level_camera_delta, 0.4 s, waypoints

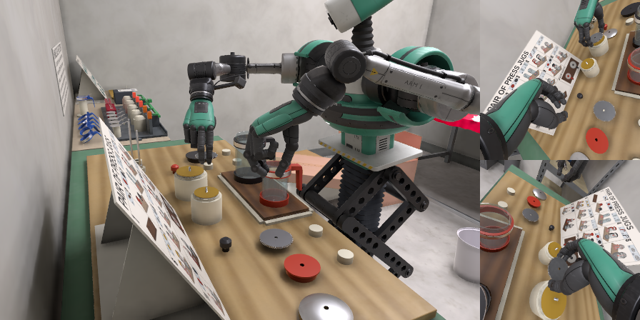R -81 310 844, 0 100 1, 3 1 -100, 52, tips 16 14 125, 21 80 126, 4 81 126, -10 40 66, -21 39 60. L 61 241 581, 0 100 0, 96 0 -29, 12, tips 15 -33 124, 24 -60 125, 6 -61 125, -10 -41 66, -22 -39 59. Base. Camera 466, 0 36 93, 100 -1 0

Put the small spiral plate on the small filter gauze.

R505524423499488501485t500507500i500497500m500496500r500500500l500500500 L500500500500500500501t500500500r500500499l500500500 B500500500
